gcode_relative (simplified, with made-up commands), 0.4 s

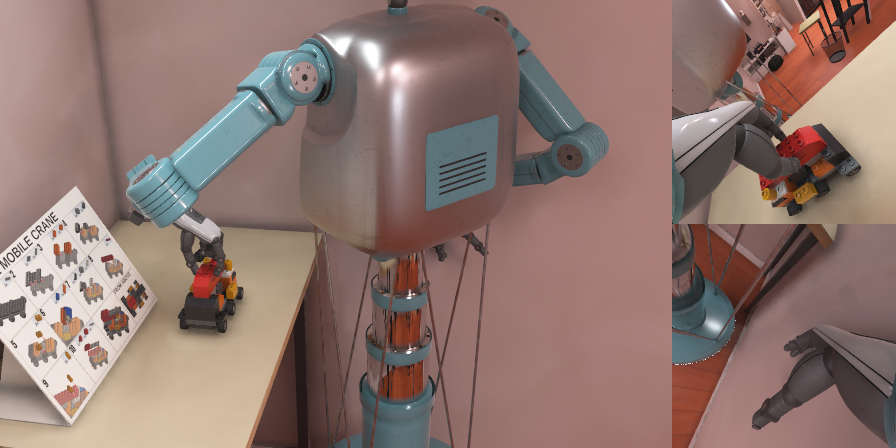R 93 -275 -12, -28 -30 -91, 87 33 -38, 96, tips 15 -12 123, 21 106 124, 4 106 125. L 193 359 115, -1 0 -100, 72 70 -1, 15, tips 15 -27 124, 15 -70 125, 6 -44 63. Base. Camera -1194 1030 982, 72 -52 -45, -59 -81 -1

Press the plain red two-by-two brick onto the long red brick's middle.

T2 G91 G1 X-0.5 Y-0.5 Z8.0 A0.0 B0.0 C0.0 S21.1
T2 M100 (thumb) 0.1 6.5 0.2
T2 M100 (index) -0.3 -5.9 0.3
T2 M100 (middle) 0.0 0.5 2.0
